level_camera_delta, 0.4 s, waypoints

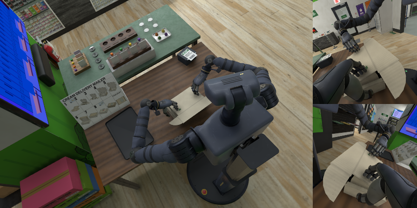R 91 1185 720, 6 94 -34, -85 -13 -51, 54, tips 15 13 125, 21 81 126, 4 82 125, -12 80 122, -27 80 110. L -119 1184 578, 29 94 -20, -80 12 -59, 54, tips 15 -12 124, 21 -81 126, 4 -82 125, -12 -80 122, -28 -82 109. Base. Camera 2111, -17 86 48, 98 19 0

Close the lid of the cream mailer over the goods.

R532496469525493487506t500497500i500502500m500504500r500503500l499505500 L515496459498507528504t500502500i500498500m500497500r500496500l500496500 B500500500
